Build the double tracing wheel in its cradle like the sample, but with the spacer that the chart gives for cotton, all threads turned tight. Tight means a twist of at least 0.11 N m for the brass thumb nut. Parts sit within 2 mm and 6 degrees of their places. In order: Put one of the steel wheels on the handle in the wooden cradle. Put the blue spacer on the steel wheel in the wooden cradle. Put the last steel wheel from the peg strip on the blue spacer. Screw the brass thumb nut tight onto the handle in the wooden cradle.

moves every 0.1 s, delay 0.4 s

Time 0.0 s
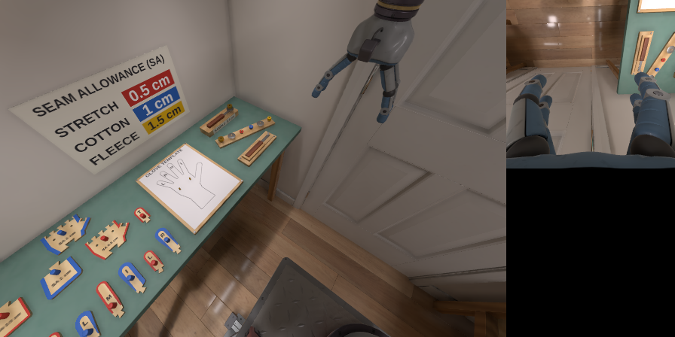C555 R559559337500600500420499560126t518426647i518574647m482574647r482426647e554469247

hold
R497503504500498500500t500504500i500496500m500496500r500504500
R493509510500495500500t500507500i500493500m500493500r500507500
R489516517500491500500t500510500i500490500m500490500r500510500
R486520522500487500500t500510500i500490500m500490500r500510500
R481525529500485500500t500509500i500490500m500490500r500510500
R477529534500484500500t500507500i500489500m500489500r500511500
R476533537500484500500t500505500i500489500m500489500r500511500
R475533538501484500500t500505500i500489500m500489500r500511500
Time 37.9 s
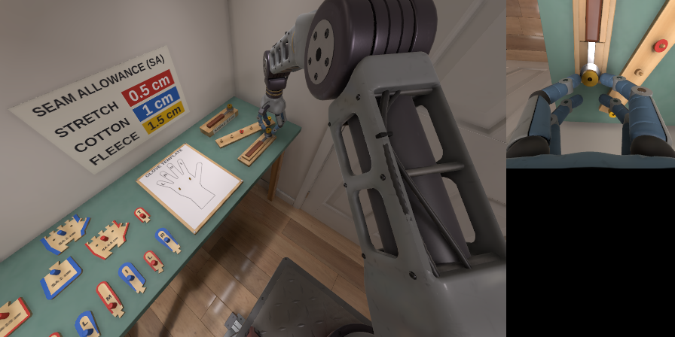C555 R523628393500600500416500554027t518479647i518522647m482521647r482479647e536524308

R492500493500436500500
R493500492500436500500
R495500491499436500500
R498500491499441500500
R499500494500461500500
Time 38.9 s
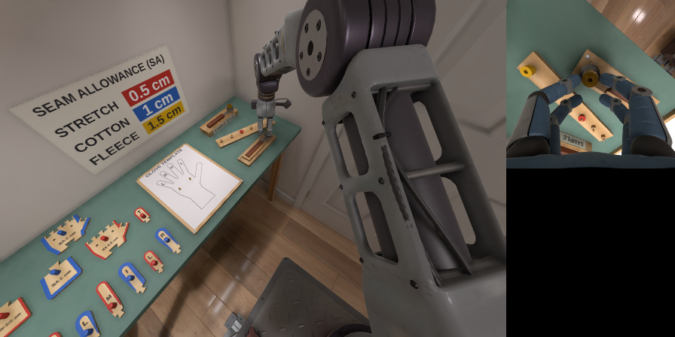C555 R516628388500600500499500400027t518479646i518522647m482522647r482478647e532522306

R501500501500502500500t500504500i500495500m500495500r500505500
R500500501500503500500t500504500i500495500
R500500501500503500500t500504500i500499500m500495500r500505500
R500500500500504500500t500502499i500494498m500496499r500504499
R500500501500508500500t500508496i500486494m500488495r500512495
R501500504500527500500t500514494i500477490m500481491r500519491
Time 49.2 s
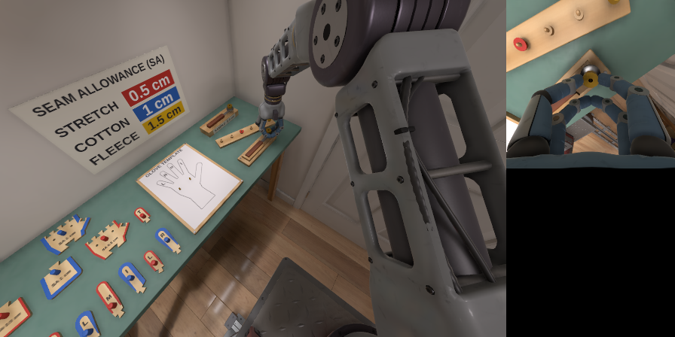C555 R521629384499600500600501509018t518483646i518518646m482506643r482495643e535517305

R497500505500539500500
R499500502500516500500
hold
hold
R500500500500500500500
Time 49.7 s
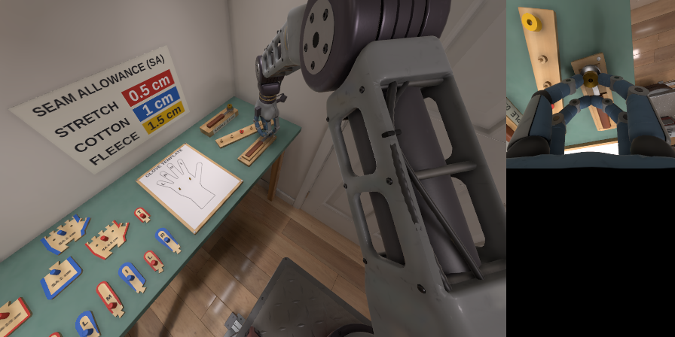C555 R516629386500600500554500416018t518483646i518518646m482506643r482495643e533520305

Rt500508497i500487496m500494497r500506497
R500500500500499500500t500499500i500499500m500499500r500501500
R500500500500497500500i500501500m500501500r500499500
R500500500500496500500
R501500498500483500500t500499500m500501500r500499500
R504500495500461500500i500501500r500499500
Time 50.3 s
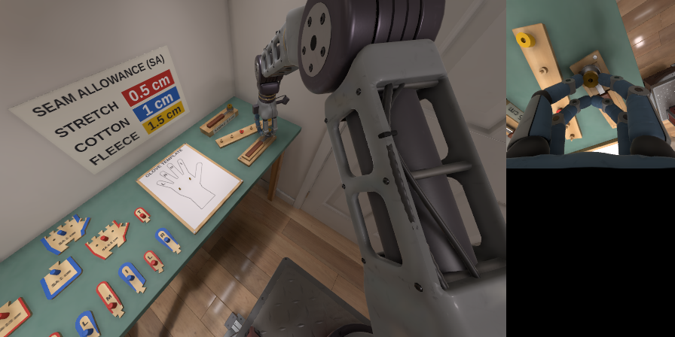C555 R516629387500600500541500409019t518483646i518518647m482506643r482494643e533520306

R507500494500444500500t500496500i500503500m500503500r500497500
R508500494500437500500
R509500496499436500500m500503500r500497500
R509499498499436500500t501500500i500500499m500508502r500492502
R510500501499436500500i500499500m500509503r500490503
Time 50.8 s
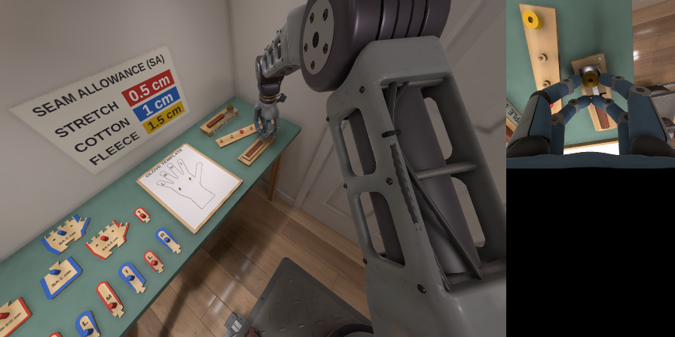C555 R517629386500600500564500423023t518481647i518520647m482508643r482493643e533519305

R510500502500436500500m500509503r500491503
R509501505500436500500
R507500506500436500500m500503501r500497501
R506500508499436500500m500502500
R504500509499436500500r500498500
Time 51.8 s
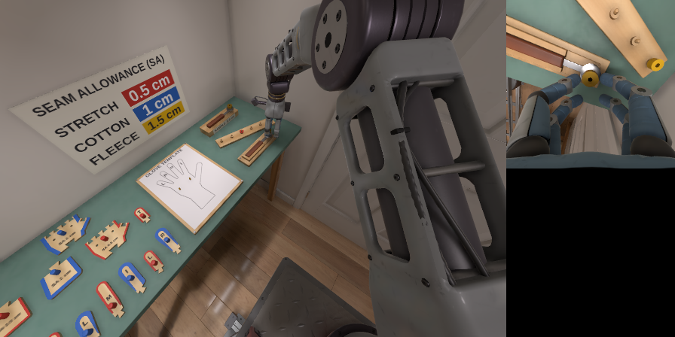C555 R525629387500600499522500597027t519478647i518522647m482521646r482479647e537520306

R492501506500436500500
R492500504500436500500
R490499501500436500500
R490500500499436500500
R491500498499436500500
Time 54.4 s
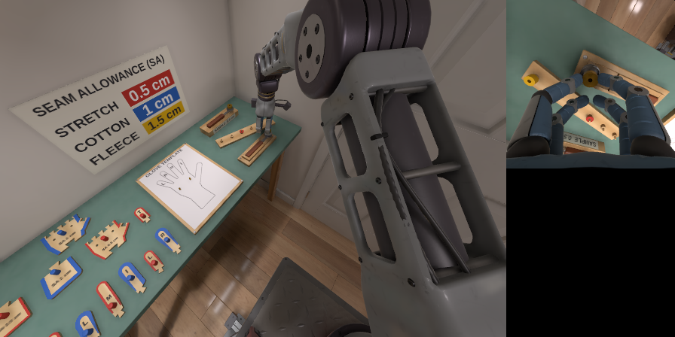C555 R516629390500600500472500404019t519482647i518517647m482507642r482493643e532523307

R509500503501564500500
R510500500500564500500
R509500498500564500500
R509500496500564500500
R507500494501563500500
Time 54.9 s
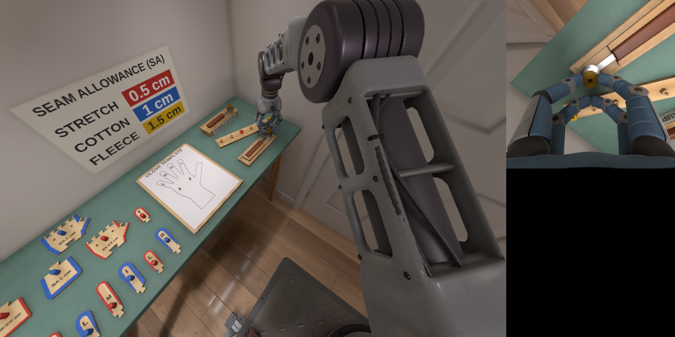C555 R519629393500600500402500482018t519483646i518517646m482506642r482495642e534526309

R506500492500563500500
R504500491500564500500
R502500491500564500500
R500499490500564499500
R498500490500564500500
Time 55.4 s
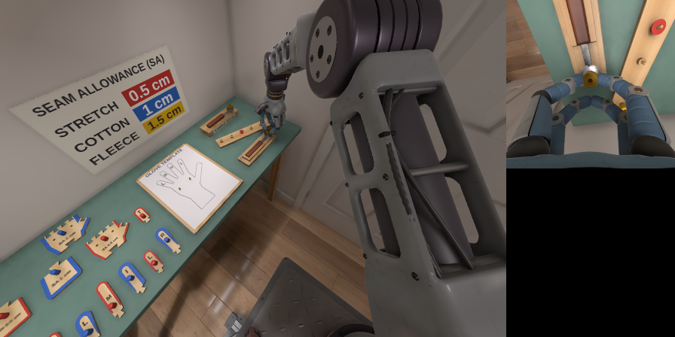C555 R524629391500600500440500580018t519483646i518517646m482506642r482495642e537524308

R496500491500564500500
R494500493500564500500
R492500494500564499500
R491500496501564499500
R490500497501564500500
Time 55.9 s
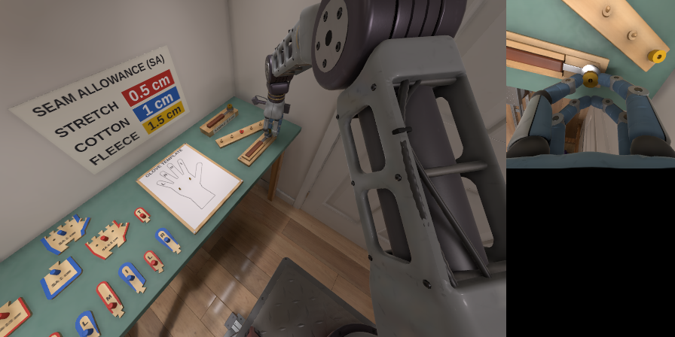C555 R524629387500600500535500594018t519483646i518517646m482506642r482495642e537519306

R491500500500564500500
R491500502500564500500
R491500504500563500500
R492500505501563500500
R494500507501560500500
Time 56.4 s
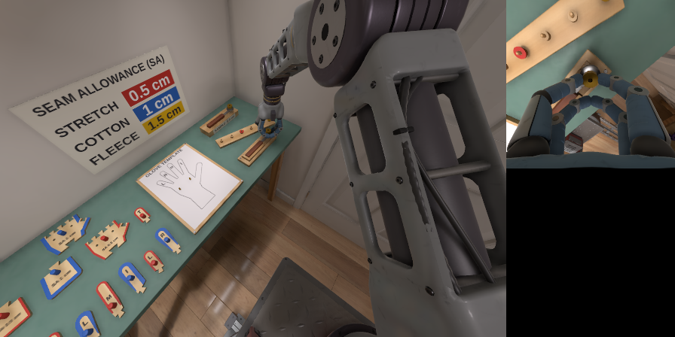C555 R520629384500600500600500498018t519483646i518517646m482506642r482495642e535517305

R496500505500540500500
hold
R500500501500503500500
hold
hold
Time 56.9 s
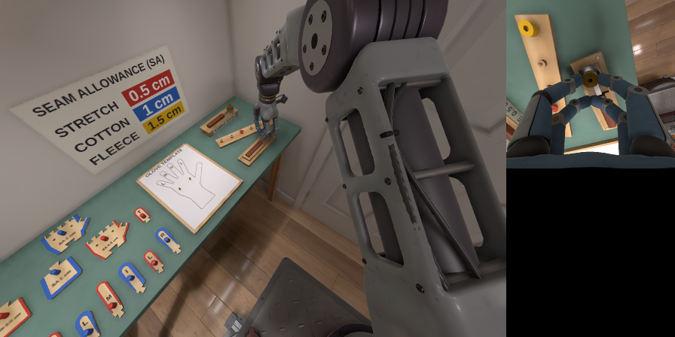C555 R516629386500600500554500416018t519483646i518517646m482506642r482495642e533520305

hold
R500500500500499500500t500509497i500487496m500494498r500506498
R500500500500498500500t500499500i500499500m500499500r500501500
R500500499500497500500i500501500m500501500r500499500
R501500499500492500500
R503500496500472500500t500500499i500500499m500501499r500499499
R505500494500451500500t500499500i500501500
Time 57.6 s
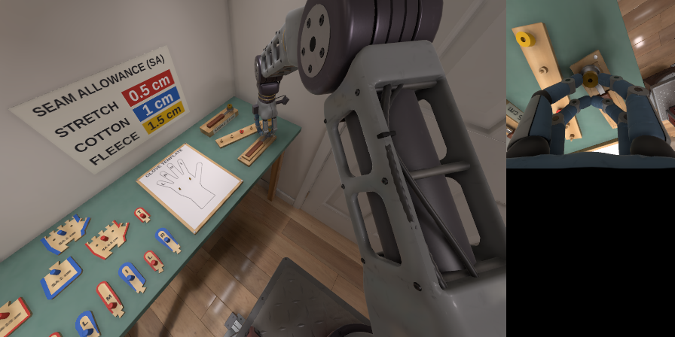C555 R516629387500600500542500409019t519483647i518518647m482506642r482494643e533521306

R507500494500440500500t500497500i500503500m500503500r500497500
R509500495499437500500t500497500i500503500
R510499497499437500500t500498500i500502500m500504501r500496501
R510500499500437500500m500507503r500492503
R509500502500437500500t500501500i500499500m500509503r500491503
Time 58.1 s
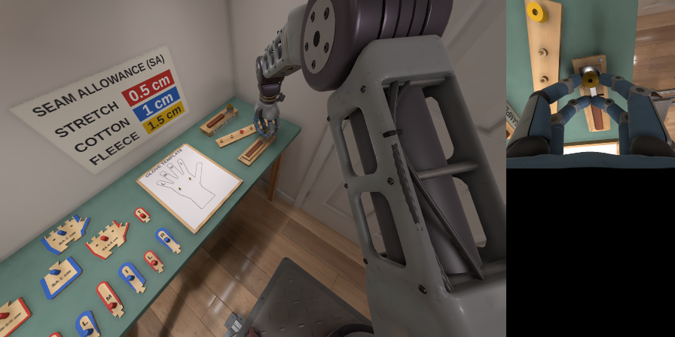C555 R517629385500600500572500430023t519480646i518520647m482508642r482493642e533519305

R509500504500436500500m500508503r500491503
R508500506499436500500m500506502
R507501506499437500500
R505501508499437500500
R503499508500441501500r500499500
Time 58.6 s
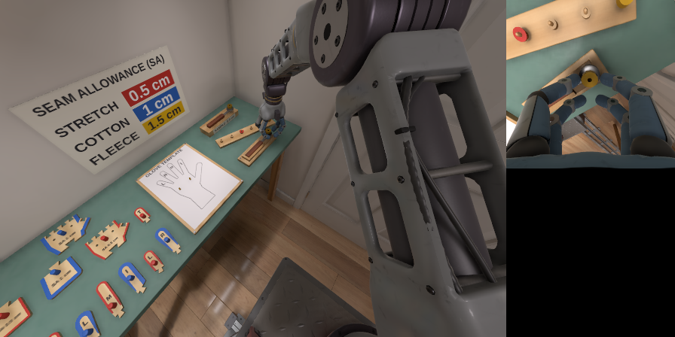C555 R522629385500600500591500542028t519478646i518522647m482517645r482484645e536517305

R501500506500461500500m500501500
R500500503500484500500
hold
hold
R500500499500500500500
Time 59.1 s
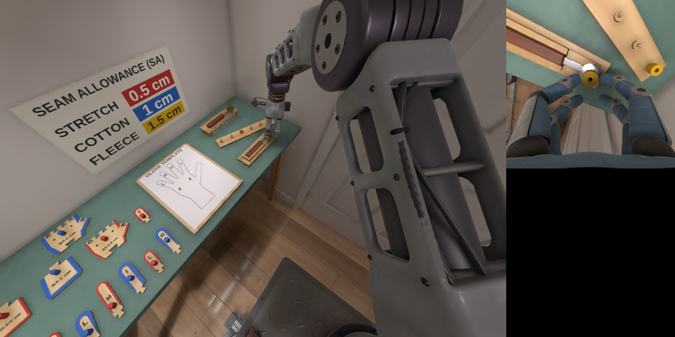C555 R525629388500600500507500600026t519479646i518521647m482521646r482479646e537520307

hold
hold
R500500500500501500500t500503500i500496500m500497500r500503500
R499500500500502500500t500505500i500495500m500495500r500504500
R499500500500502500500i500495500
R500500499500502500500t499500500i500499500m500495500r500504500
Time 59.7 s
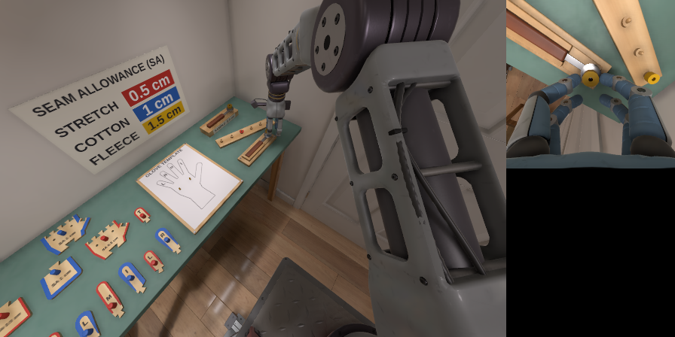C555 R525629388500600500501500600026t519479646i518521647m482521646r482479646e537521307

R500500499500502500500t500499500i500500499m500495500r500504500
R500500499500506500500r500504500
R499501497500522500500t500507497i500489496m500493497r500507497
R498501494500540500500t500520491i500471487m500477487r500523488
R497500493500550500500t500530484i500458475m500464475r500536476
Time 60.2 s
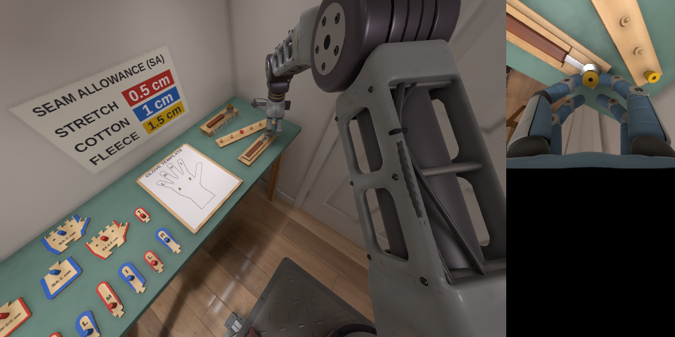C555 R525629388500600500504500600022t518481647i518519647m482516646r482484646e537521307

R496500493501552500500t500532482i500455471m500466476r500533476
R494500494501553500500m500469479r500531479
R493499495500553500500m500470479r500530479
R493500497500553500500
R493500498500552500500
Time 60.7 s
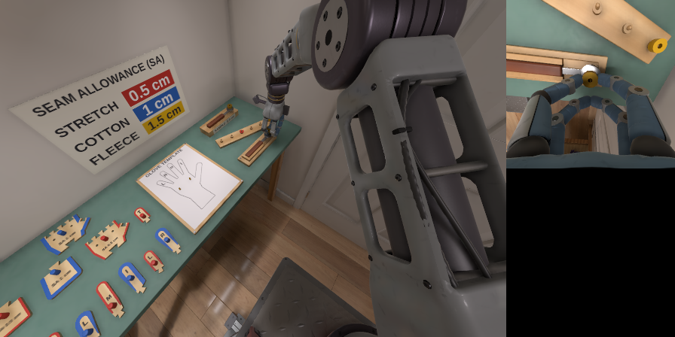C555 R524629386500600499549501587018t518483646i518517646m482505641r482495642e537519306

R492500499500549500500
R493500501500545500500
R494500502500539500500
R495500502500534500500
R496499502500527500500
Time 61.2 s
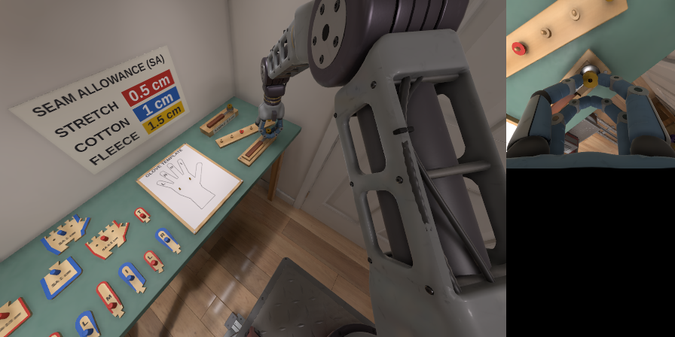C555 R520629384500600500600500506017t518483645i518517646m482504641r482495641e535518305

R497499502500521500500
R498499501500516500500
R498500501501512500500
hold
R500500500500502500500
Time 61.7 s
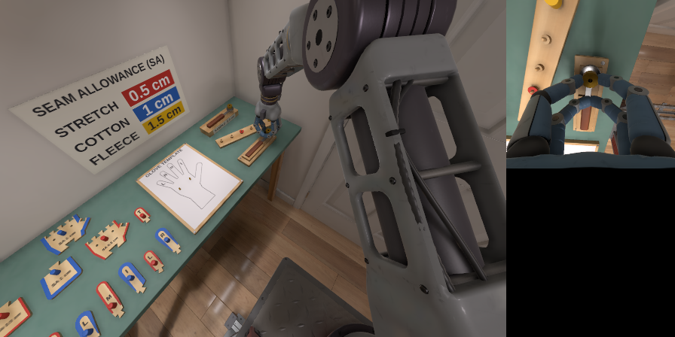C555 R518629385499600500586500448017t518483645i518517646m482504641r482495641e534519305

hold
hold
hold
Rt501517493i499475489m500483491r500517491
Rt500501500i500499500m500499500r500501500
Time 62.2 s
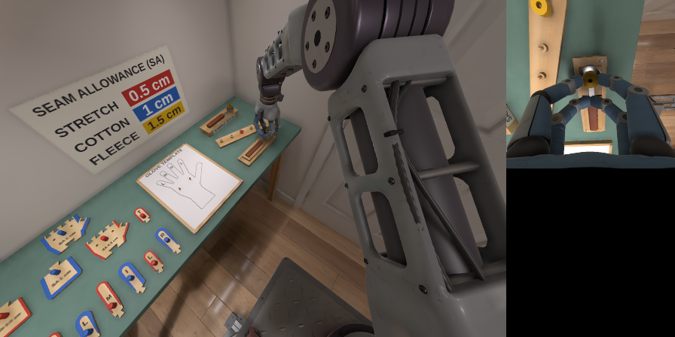C555 R517629385499600500578500437017t517483645i518517646m482504641r482495641e533519305

Rt500499500i500501500m500501500r500499500
hold
Rt500499499m500500499r500500499
Ri500500499m500500499
Rt500497500i500502500m500502500r500498500
Rt500497500
Ri500502500
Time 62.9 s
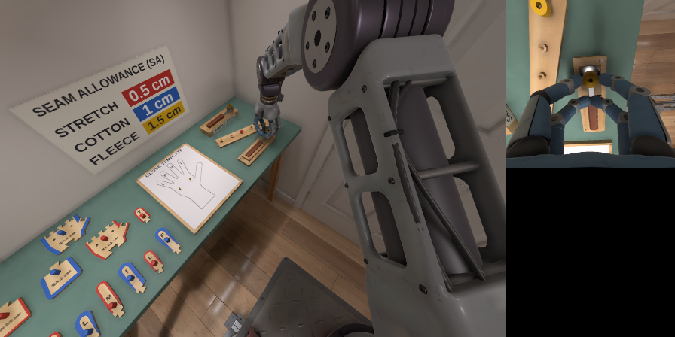C555 R517629385499600500578500437022t517481646i518519646m482507642r482492642e533519305

Rt500499500m500506502r500494502
R500496500t501500501i500501500m500510503r500490503
R500490500m500511503r500490503
R500481500m500509503r500492503
R500473498m500506502r500495502
R501466493
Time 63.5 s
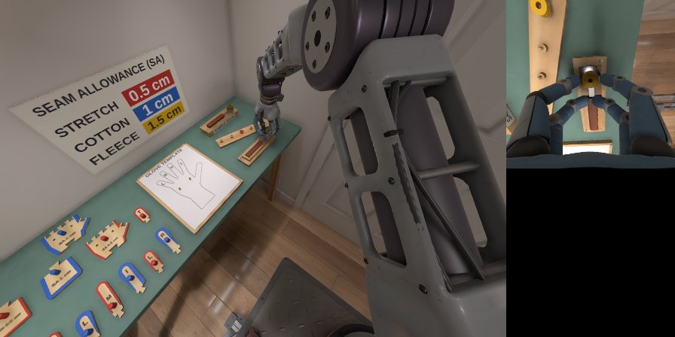C555 R517629385499600500578500437028t517478646i518522646m482510643r482489643e533519305

R503462485r500498500
R504465481m500501500
R504472481r500499500
R503483487m500501500
R501492494
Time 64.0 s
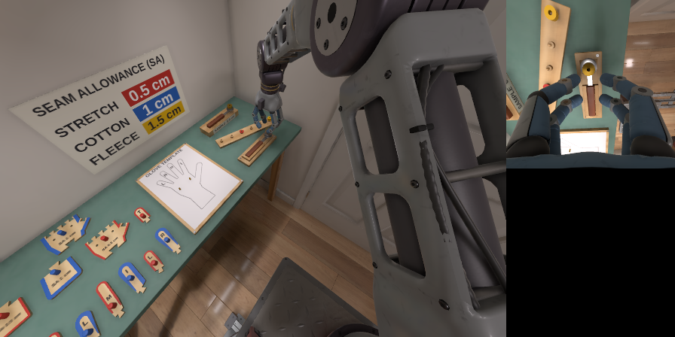C555 R518617383499600500578501437028t518478647i518522646m482521646r482479647e534513302

hold
R500500500
hold
hold
hold
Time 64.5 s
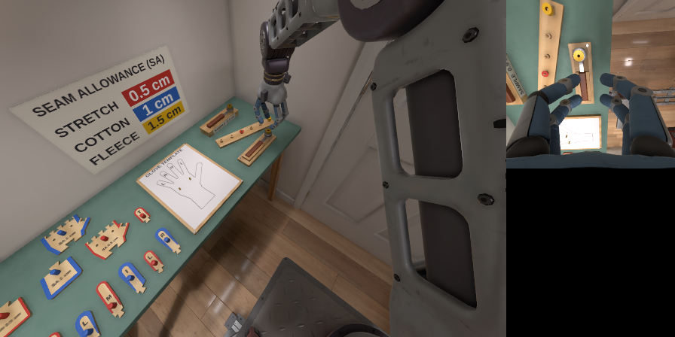C555 R519607377499600500578501437028t518478647i518522646m482522647r482478647e536502294

hold
hold
hold
hold
hold
